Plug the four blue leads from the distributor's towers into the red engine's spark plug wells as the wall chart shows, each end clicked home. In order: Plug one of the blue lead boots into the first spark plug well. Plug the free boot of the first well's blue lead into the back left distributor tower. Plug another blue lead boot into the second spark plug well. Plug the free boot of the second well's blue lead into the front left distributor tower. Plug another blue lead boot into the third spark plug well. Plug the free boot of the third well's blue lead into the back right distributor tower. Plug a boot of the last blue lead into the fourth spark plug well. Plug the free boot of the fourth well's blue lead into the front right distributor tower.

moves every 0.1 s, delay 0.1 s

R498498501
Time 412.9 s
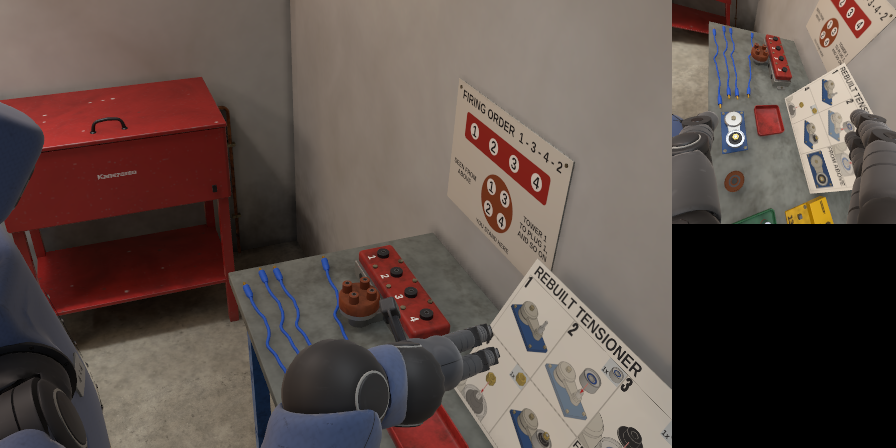C533 R529662419518562576594467504152t500408677i515590678m485590678e467672277

hold
R499495501e502505501
R499492501e502501501
R498488501e503498501
R498485501e503496501
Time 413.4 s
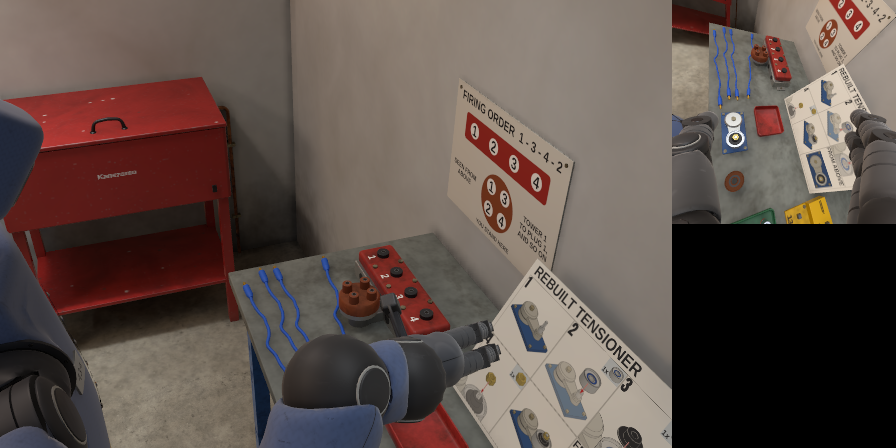C533 R529659419518562576594467504152t500408677i515590678m485590678e467669277

R499481501e503492501
R499479501e502489501
R498476501e501485500
R498473501e500482500
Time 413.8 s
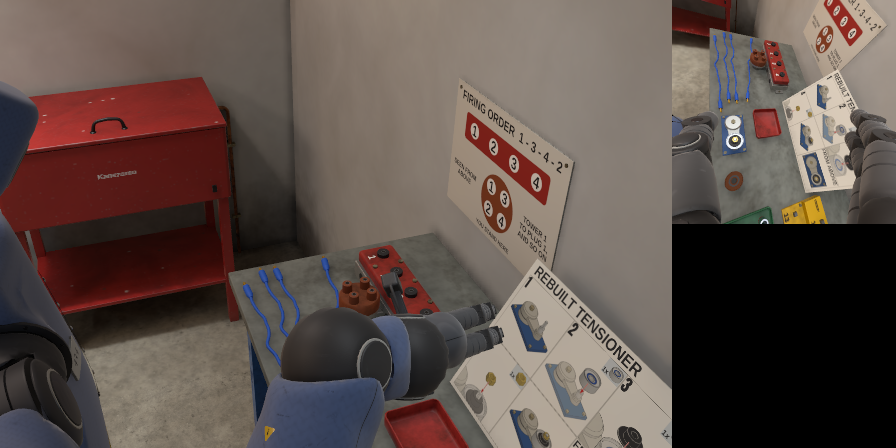C533 R529651419518562576594467504152t500408677i515590678m485590678e467661277

R498473501e501483500
R498477501e502487501
R499480501e503491501
R499478501e503489501
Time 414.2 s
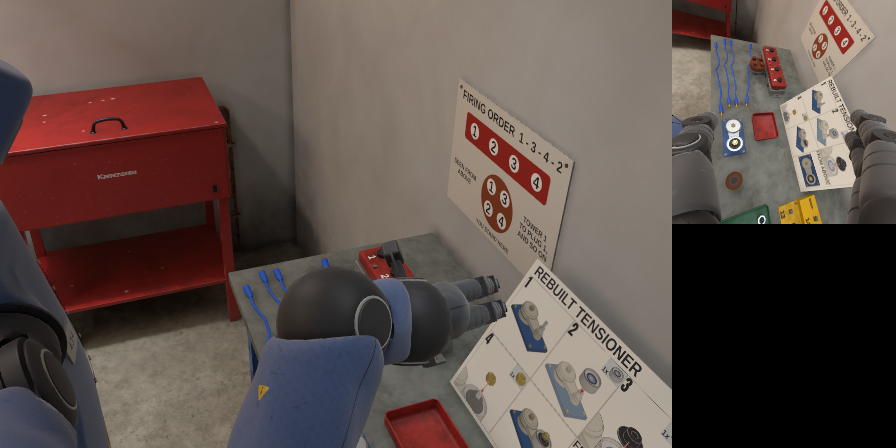C533 R529641419518562576594467504152t500408677i515590678m485590678e467651277

R499477501e503488501
R498475501e502486501
R498478501e502488501
R498480501e502489501
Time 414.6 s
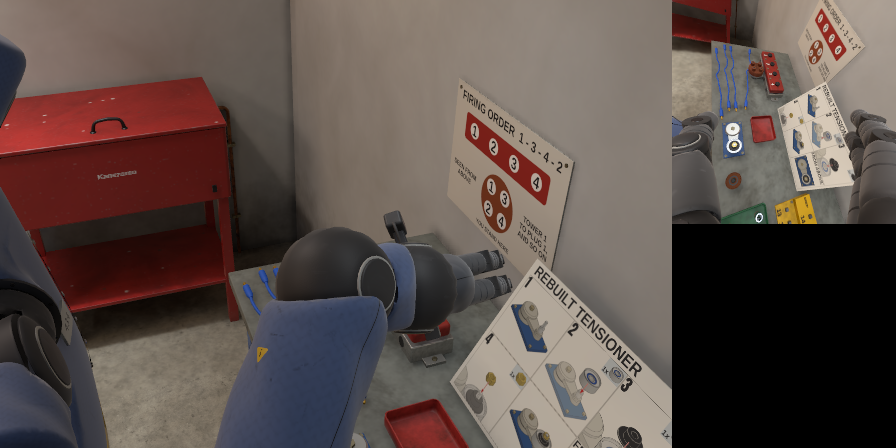C533 R529632419518562576594467504152t500408677i515590678m485590678e467641277

R499479501e502490501
R499479501e503490501
R498478501e502488501
R498479501e502489501
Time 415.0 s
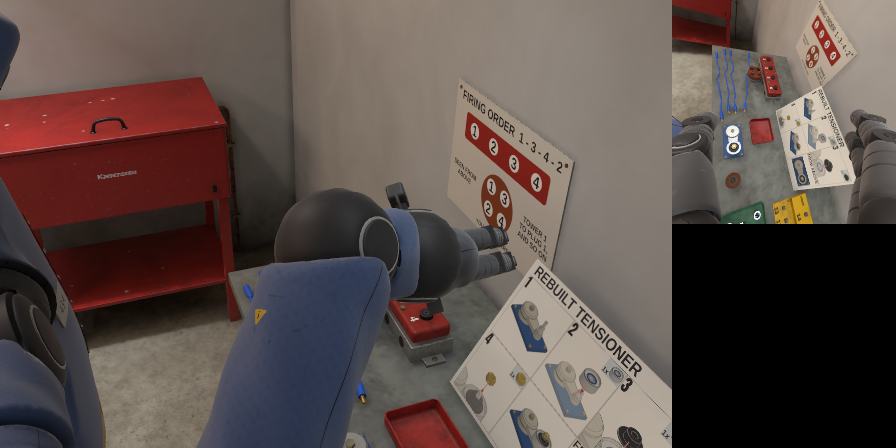C533 R530623419518562576594467504152t500408677i515590678m485590678e467633277

R498480501e502490501
R498481501e503492501
R498479501e502489501
R499479501e502489501
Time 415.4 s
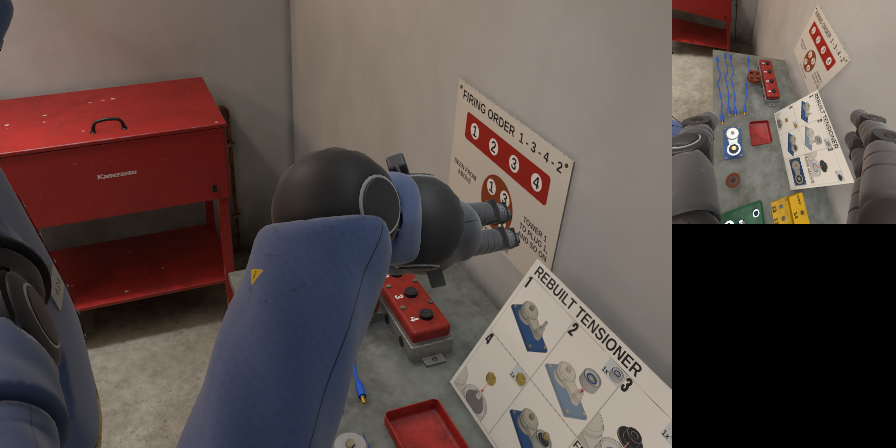C533 R529615418518562576594467504152t500408677i515590678m485590678e467625277

R498480501e502489501
R498481501e503492501
R498478501e502489501
R498477501e502487500
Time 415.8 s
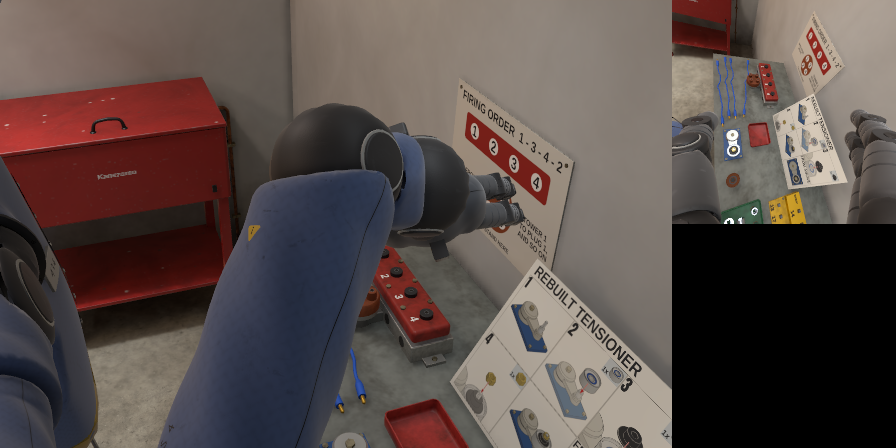C533 R530607418518562576594467504152t500408677i515590678m485590678e467617277

R498478501e502488500
R498479501e503490501
R499478501e503488501
R499476501e502487501
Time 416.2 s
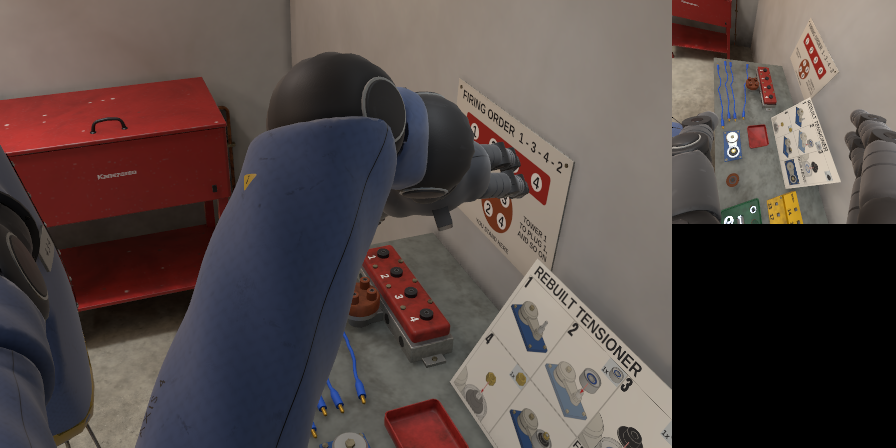C533 R529599418518562576594467504152t500408677i515590678m485590678e467610277

R498477501e502488501
R498480501e503491501
R498479501e503490501
R498478501e503489501
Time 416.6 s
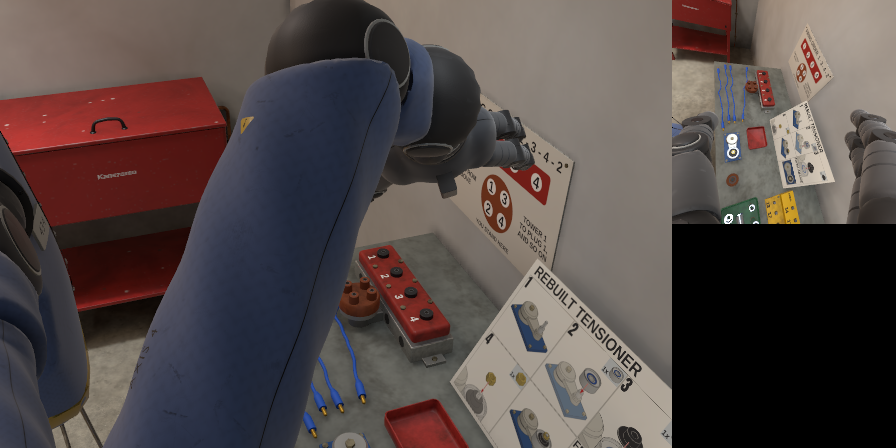C533 R530589418518562576594467504152t500408677i515590678m485590678e467599277

R498478502e502488501
R498478502e502489501
R498479501e503490501
R498478501e503490501
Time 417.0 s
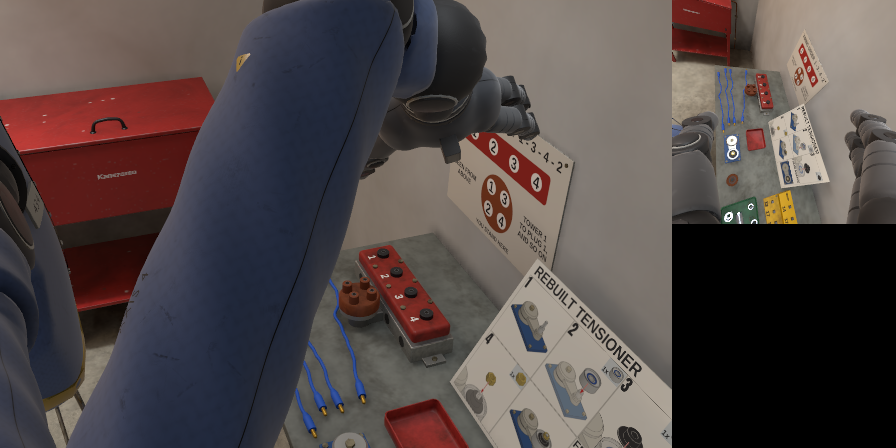C533 R529580419518562576594467504152t500408677i515590678m485590678e467590277

R498477501e502487501
R498479501e502489501
R498480501e503491501
R498479501e503492501
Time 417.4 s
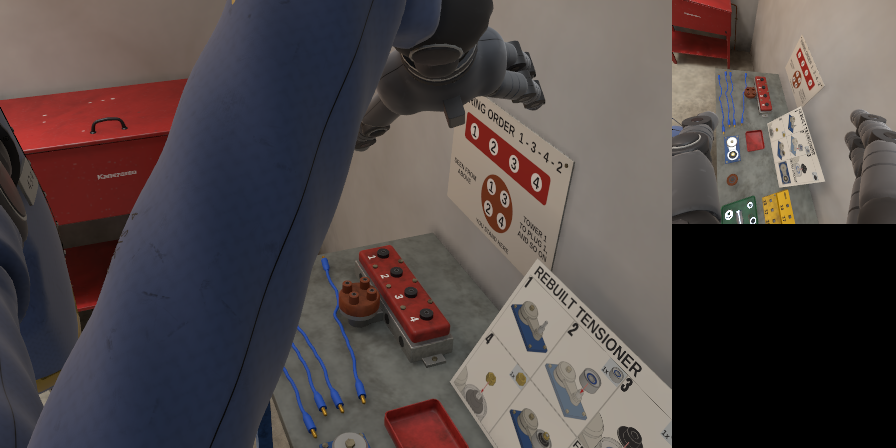C533 R530572418518562576594467504152t500408677i515590678m485590678e467582277

R498481501e504493501
R498485501e504497501
R498488501e503500501
R498492501e502502502
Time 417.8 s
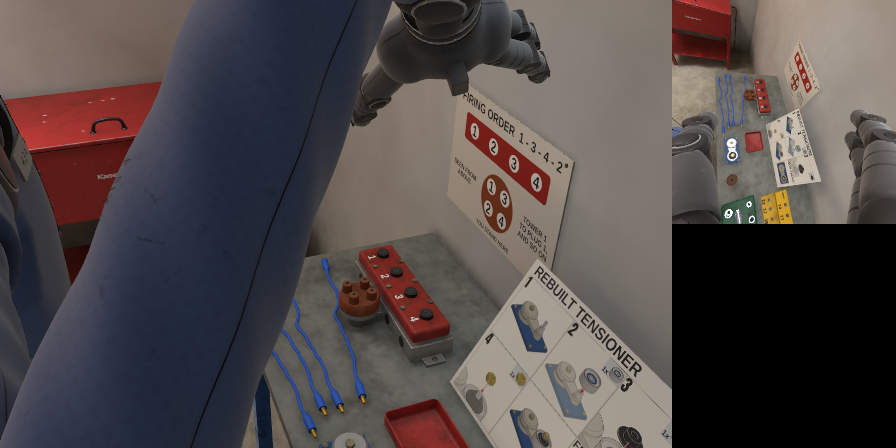C533 R530566418518562576594467504152t500408677i515590678m485590678e467576277

R498494501e502504501
hold
hold
hold
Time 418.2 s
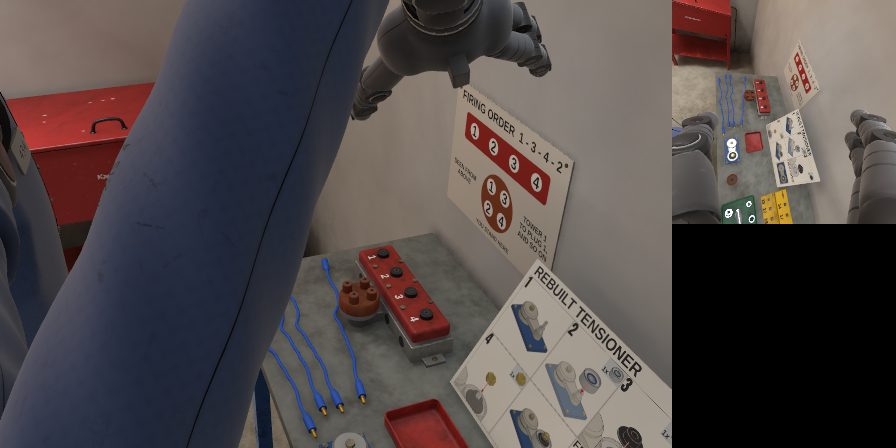C533 R530565418518562576594467504152t500408677i515590678m485590678e468575277

B500501500
B498508500
R498498502 B496518500
B494530500
B492540500
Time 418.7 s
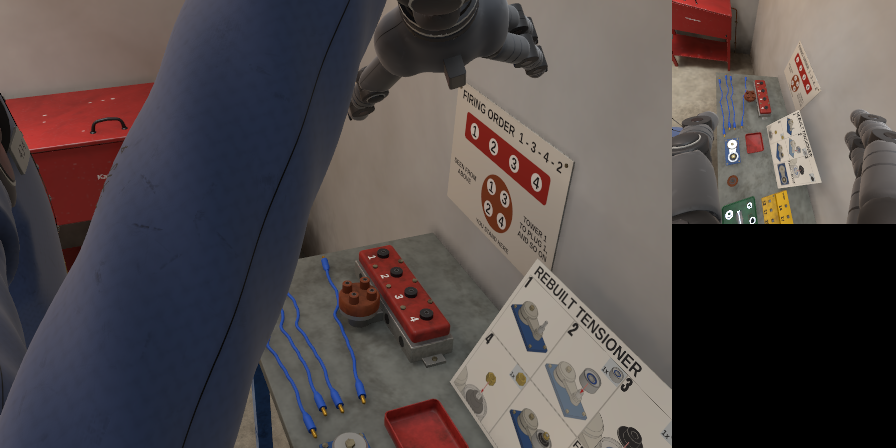C533 R527565422518562577594467504152t500408677i515590678m485590678e463574283

B490549500
B488556500
B488560499
B487564499
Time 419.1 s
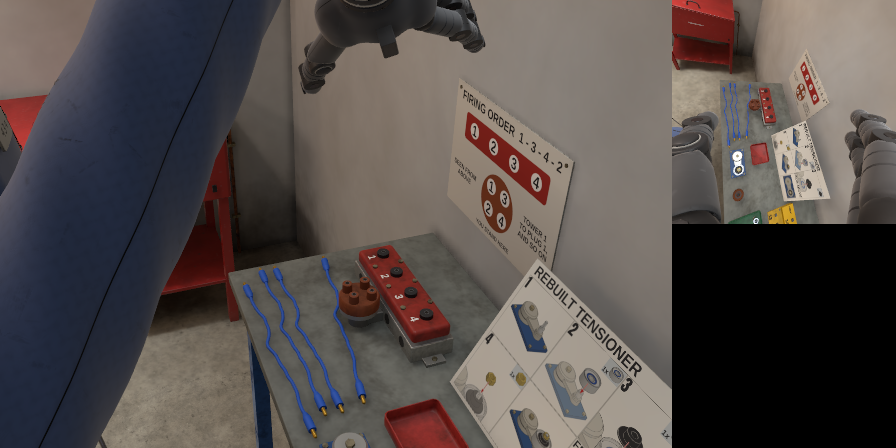C533 R512565441518562576594467504152t500408677i515590678m485590678e449574302

B487565500
B487563500
B488558500
B489552500
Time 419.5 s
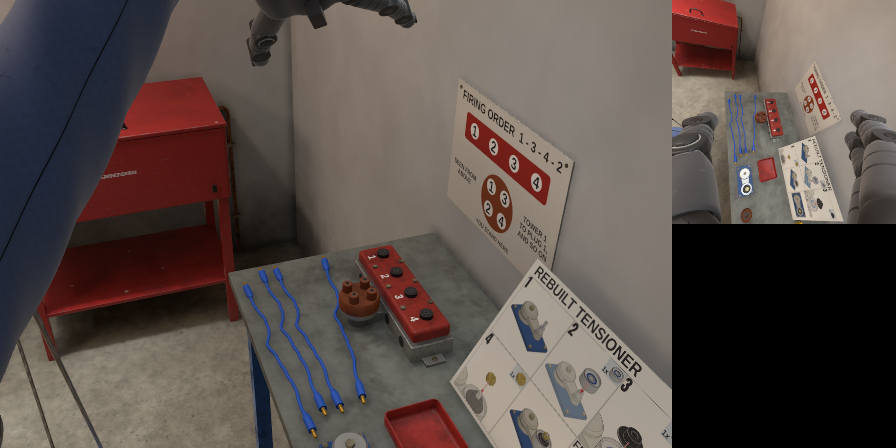C533 R496565463518562576594467504152t500408677i515590678m485590678e432575324

B491545500
B493535500
B495523500
B497512500
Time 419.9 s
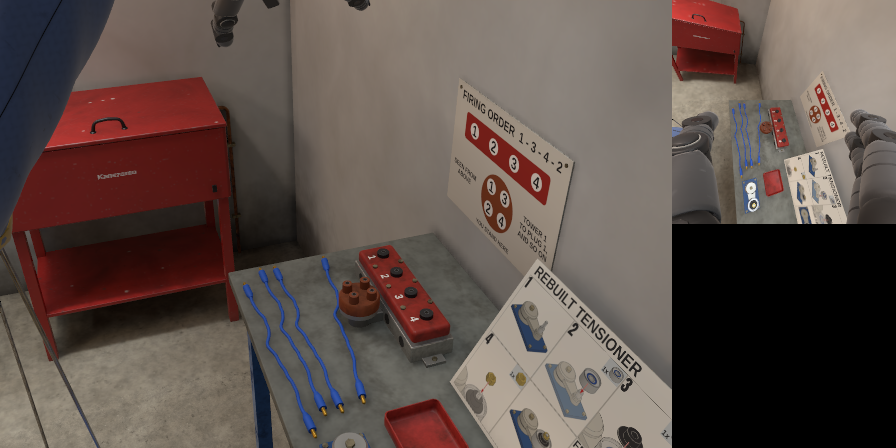C533 R486565477519562576594467504152t500408677i515590678m485590678e425576335

hold
hold
hold
hold
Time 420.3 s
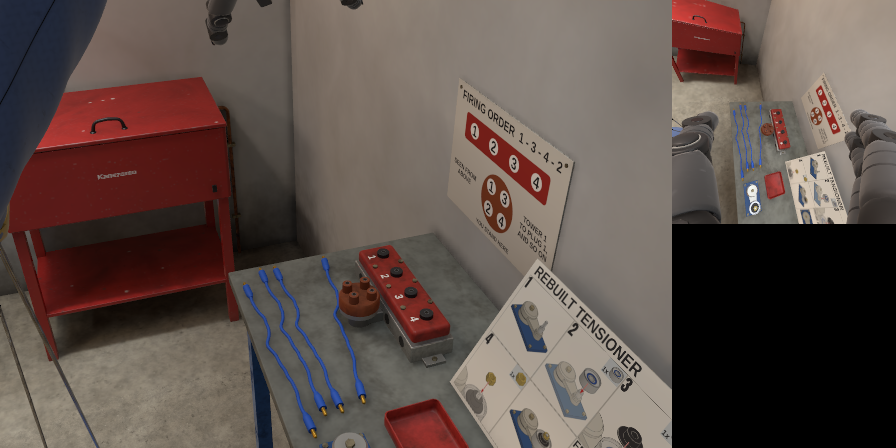C533 R485565478518562577594467504152t500408677i515590678m485590678e422576337

hold
hold
hold
hold
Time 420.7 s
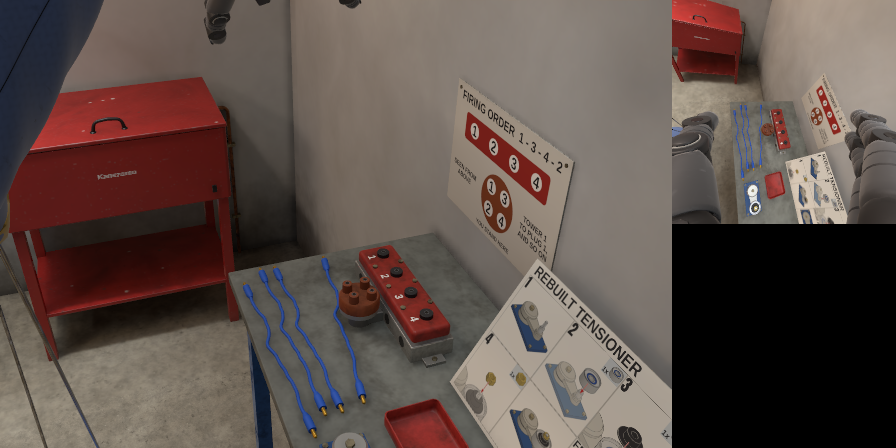C533 R484565479518562576594467504152t500408677i515590678m485590678e422575337

hold
R498503501t500501500i500499500m500499500
R498509502t500510500i500490500m500490500
R498515503500499499500t500512500i500488500m500488500
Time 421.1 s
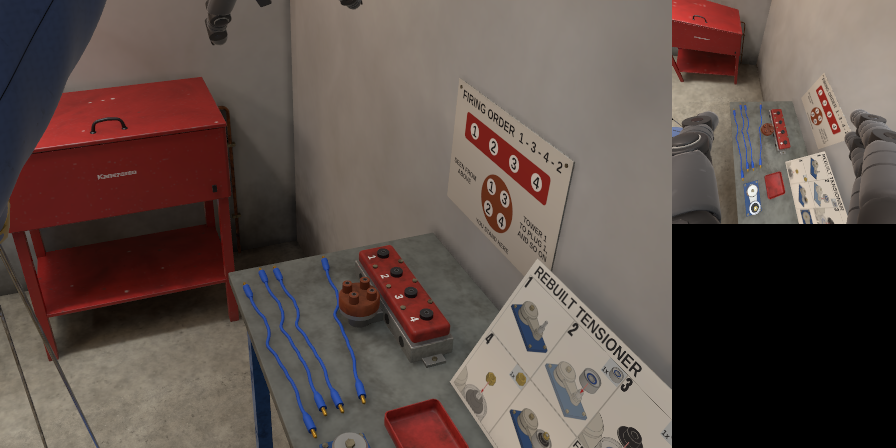C533 R485566478518562576594467504152t500408677i515590678m485590678e423576337

R499519502499499499500t500511499i500489499m500489499
R500526502t500508499i500490499m500490499
R500532502499499499500t500507500i500489500m500489500
R501537503498499498500t500506500i500488500m500488500
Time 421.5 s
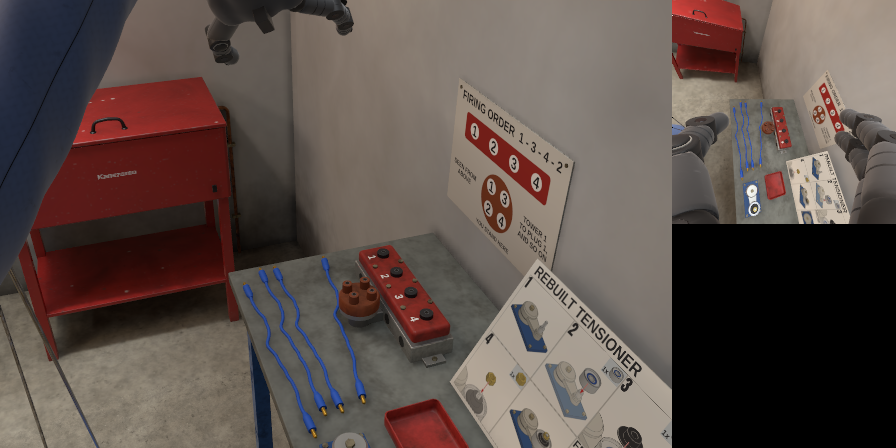C533 R485577479518562576594466505127t500423676i515574678m485574678e425590339

R501538503t500506500i500488500m500488500
R500540503498499499500t500507500i500488500m500488500
R500540503497499499500t500508500i500488500m500488500e497535504
R500540503496499499500t500508500i500488500m500488500e496529503
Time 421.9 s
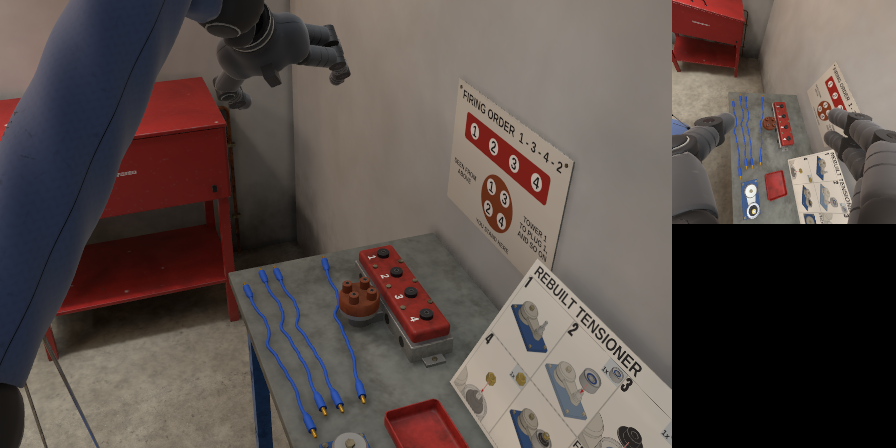C533 R486592480518563576593465507108t500430677i515561678m485561678e427603341

R500539503496499499500t500509500i500488500m500488500e496529504
R500539503496499500500t500509500i500488500m500488500e496527504
R501540502496499500500t500510500i500488500m500488500e494524503
R501539503496500500500t500510500i500488500m500488500e494520502
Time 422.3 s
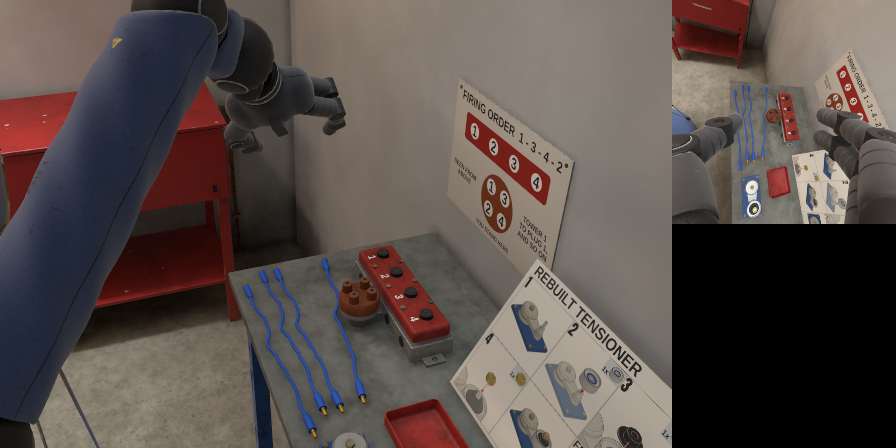C533 R488612481517567572593465511080t500442677i515545678m485545678e425615343

R501537503496500499500t500510500i500488500m500488500e491508497
R500539503495499499500t500512500i500488500m500488500e489494492
R500539502495499500500t500512500i500488500m500488500e493502497
R500538502495500500500t500512500i500490500m500490500e497511502
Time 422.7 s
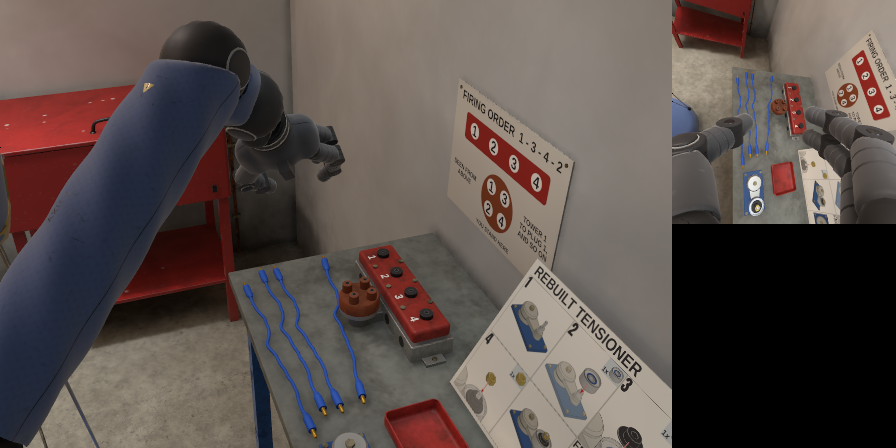C533 R489630481516571568593465514053t500455677i515531678m485531678e422614341

R501540503494500500500t500512500i500495500m500495500e499510502
R502540503494499500500t500512500i500496500m500496500e501501501
R502538503494499500500t500512500
R501539503493500500500t500505499i500494499m500494499
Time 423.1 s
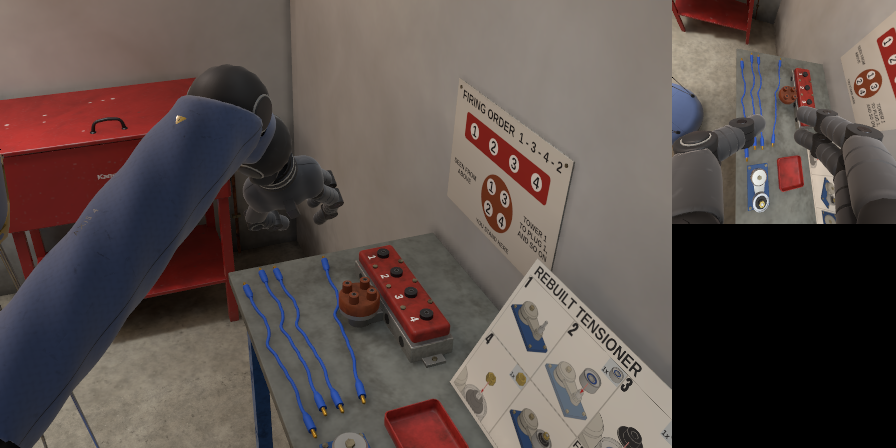C533 R490648482514577563593468518030t500470677i515523678m485523678e423614342

R500539503493500500500t500502500i500499500m500499500
R501539504493499501500t500502500e510499505
R501539504493499501500e511510509
R502538503492500501500e512512510
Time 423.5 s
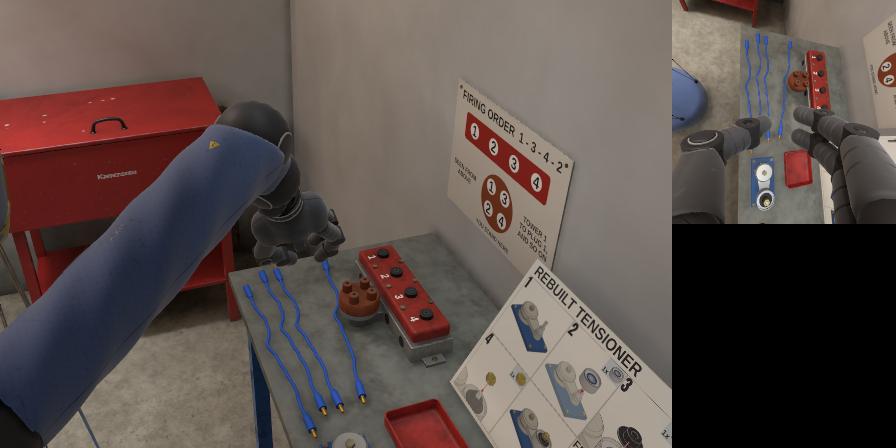C533 R491666483513583555593471523023t500475677i515521678m485521678e429615345

R501540503492500501500t500501500i500501500m500501500e513515513
R501540503491500501500e514514513
R500540503491500501500e516510515
R501539503491500501500e517506515
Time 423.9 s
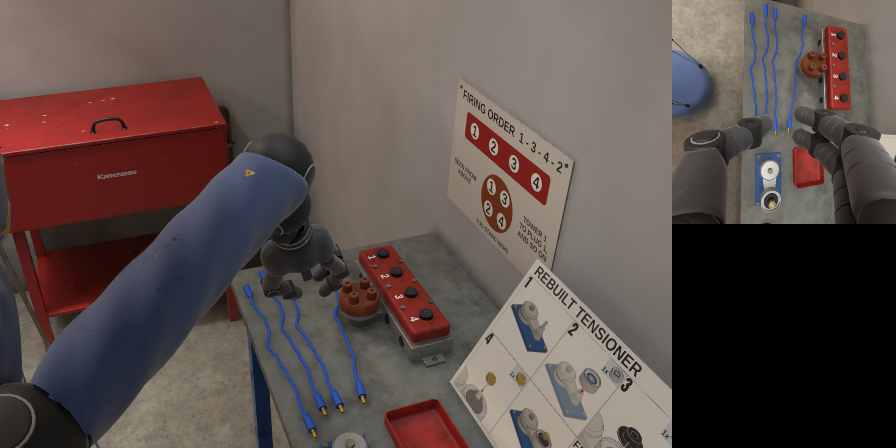C533 R492685484510589545593476526023t500476677i515522678m485522678e436622352

R501539503491500501500e518506517
R501538503490499501500e520507519
R501539503490499502500e522507522
R501539503490500502500e522507523
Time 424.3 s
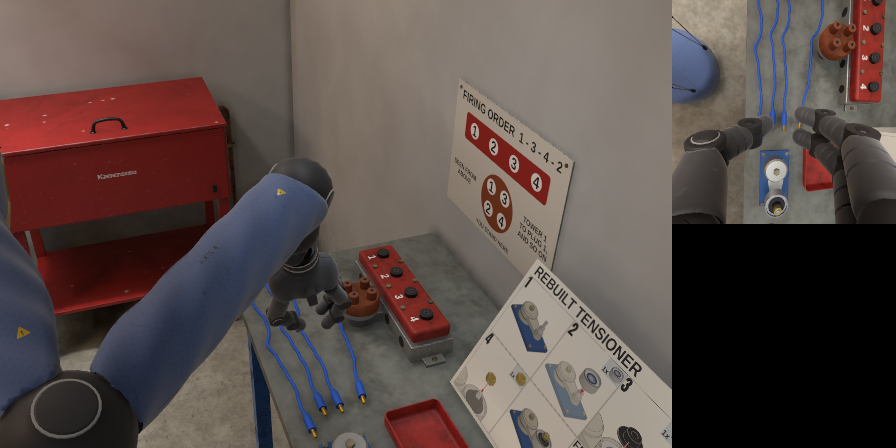C533 R493701485508594534594481530023t500476677i515522678m485522678e442624358

R501539503489500502500e523507524
R501539503489500501500e524505527
R501538503489500501500e524504528
R501535503489500502500e525502529
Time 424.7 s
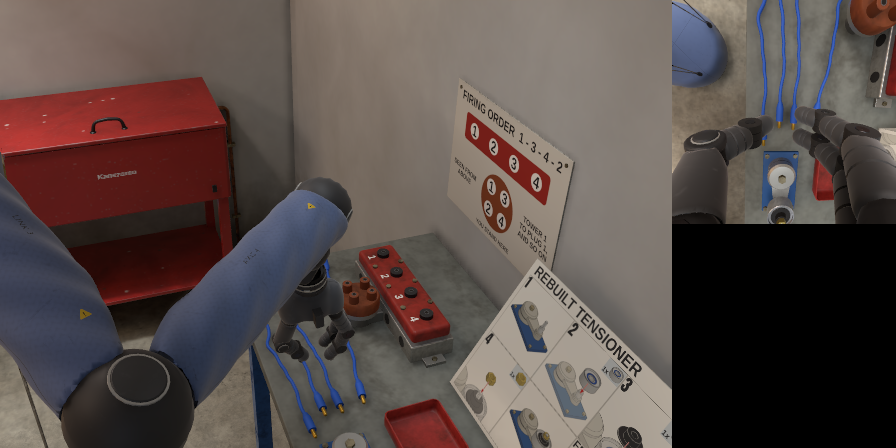C533 R494721485504598518594490532023t500476677i515522678m485522678e455628372

R501531503490500502500e524500529
R501525503492500501500e520498524
R500520502493500501500e517497521
R499514501495500500500e512498516
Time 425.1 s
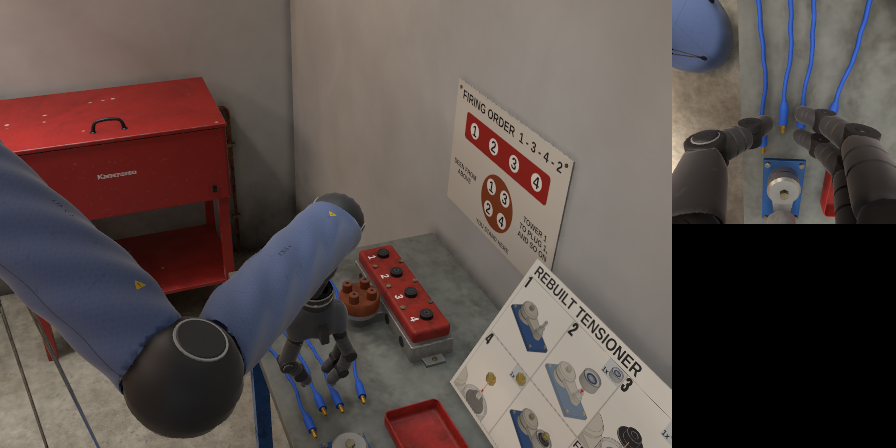C533 R495735486501600505594498533023t500476677i515522678m485522678e465627383

R499509501496500500500e508498510
Re505498506
R499499501
hold
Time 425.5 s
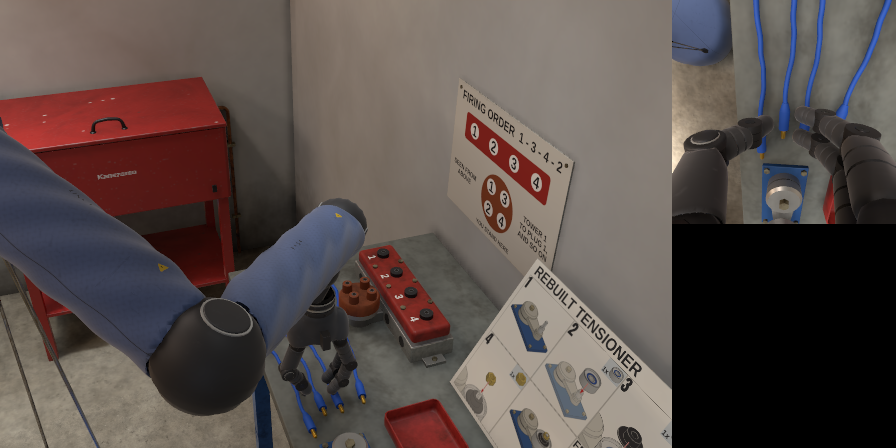C533 R496738486500600500594500533023t500476677i515522678m485522678e467626386

hold
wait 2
R498498501
R497497501
hold
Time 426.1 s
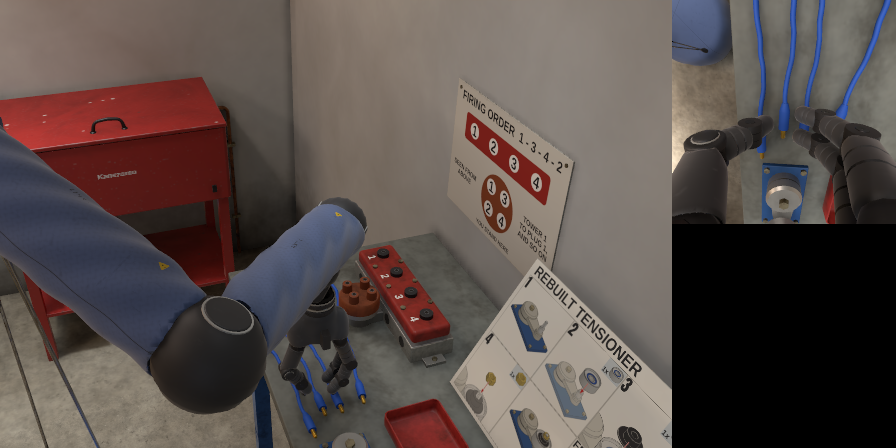C533 R495738486500600500594500533023t500476677i515522678m485522678e467626386

hold
hold
R497507500e501498500
R496515499e503495502
R497517500e502498502
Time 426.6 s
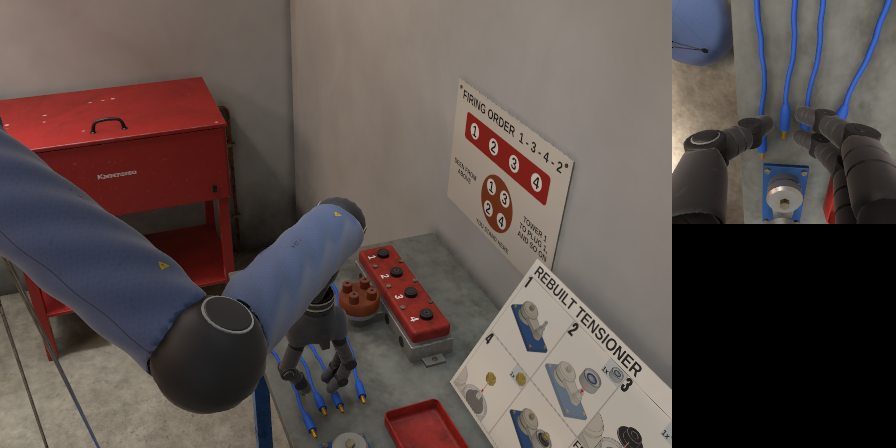C533 R495741486500600500594500533023t500476677i515522678m485522678e468625387

R498513501
R500510502
R502505503
R502503503
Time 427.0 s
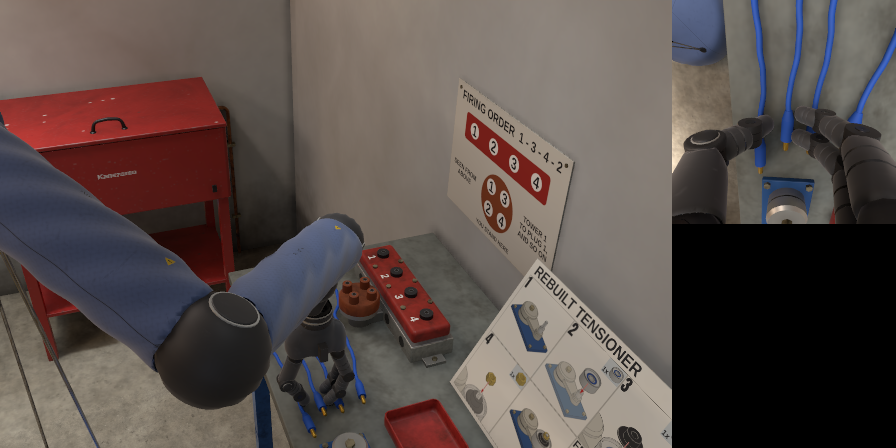C533 R495746486500600500594500533021t500476677i515522678m485518676e469626388

Rt500505500i500495500m500499502
hold
Rt500505500m500500502
Rt500505500i500495500m500496500
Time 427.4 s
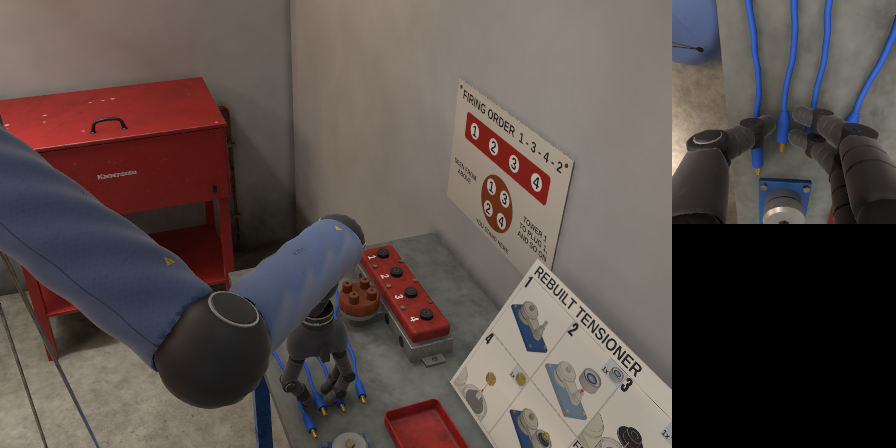C533 R495746487500600500594500533015t500480676i515518678m485517678e469627388

Rm500495500
Rt500505500i500495500m500501500
Rt500500499i500495500
Rt500501500i500499500m500498500
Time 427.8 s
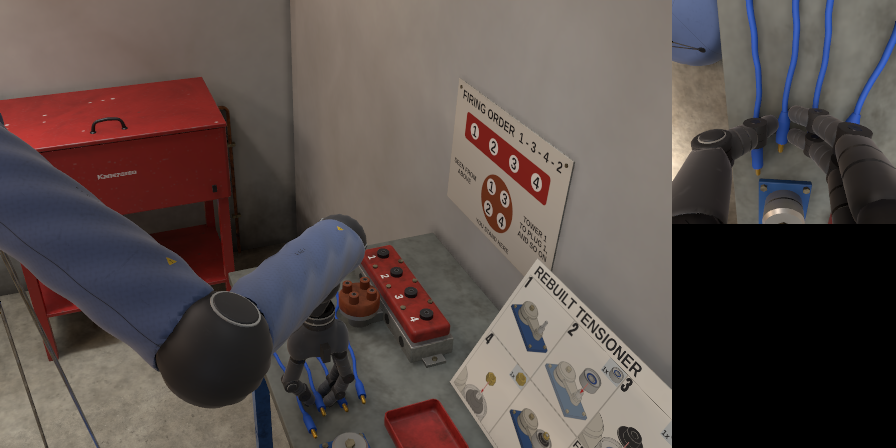C533 R495746487500600500594500533010t500482677i515514678m485516678e469627388

Rt500506497i500497498m500493498
Rt500513495i500494497m500489496
Rt500516494i500490496m500488496
Ri500490496
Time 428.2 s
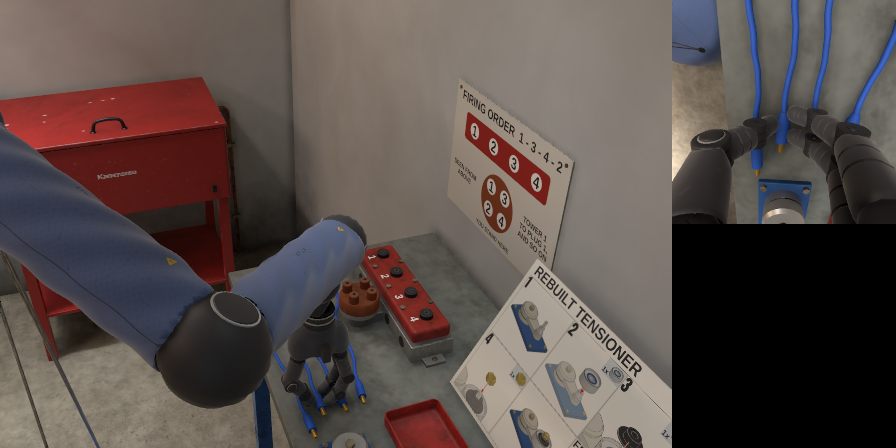C533 R496747487500600500594500533008t500483676i515513678m485514678e469627388

Rm500489496
hold
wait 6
R498496501
R498488501
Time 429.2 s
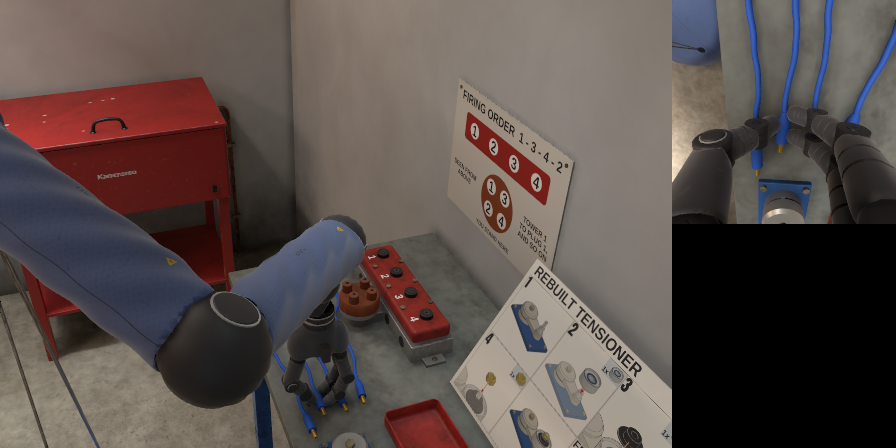C533 R495746487500600500594500533007t500484676i515513678m485514678e469627388

R499482501e502490497
R499481500e505483498
R499485500e505484499
hold
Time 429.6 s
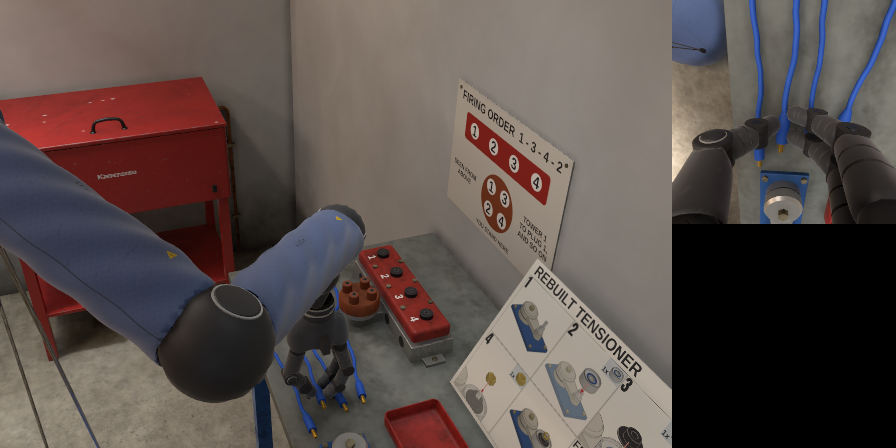C533 R495740487500600500594500533007t500484676i515513678m485514678e470621387

hold
R498499500
hold
R497497500501501497500
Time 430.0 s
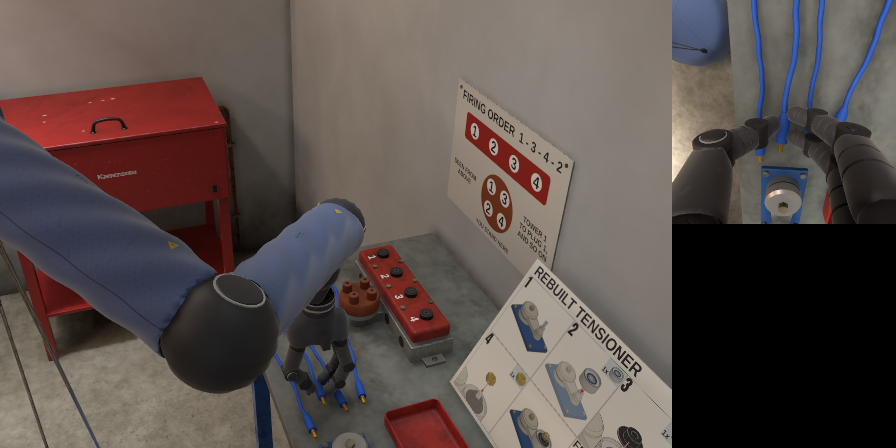C533 R495739487500600500594500533007t500484676i515513678m485514678e470620388

R495494499503500492500
R496490499506499485500
R499486501509499476500
R502485503510499474500
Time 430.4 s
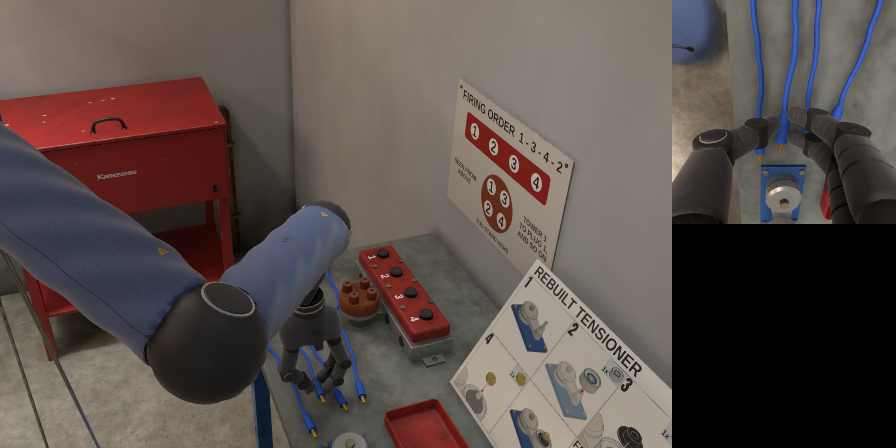C533 R495737487516598506593483533007t500484676i515513678m485514678e464619377

R504486504509498478500
R506489505508497482500
R506490506508497483500
R506491505509498484500
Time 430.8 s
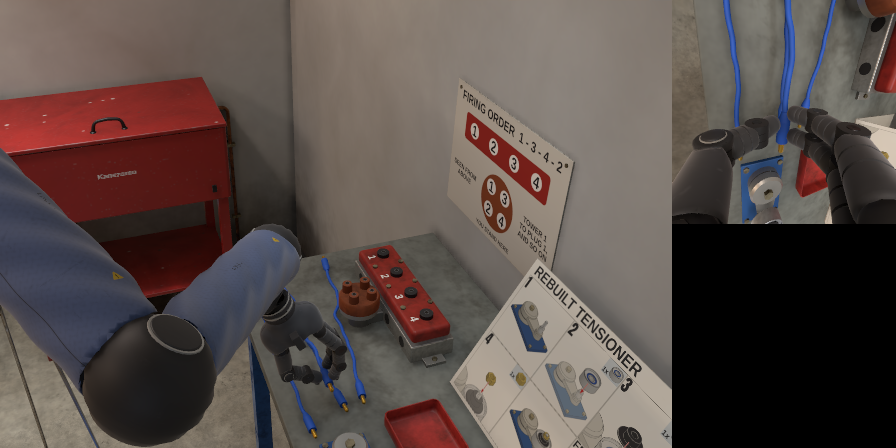C533 R498732489545588517582452532007t500484676i515513678m485514678e454618366

R506491505510497486500e469502472
R507490504511497487500e469505474
R507490505511496487500e473506479
R508490506512496487500
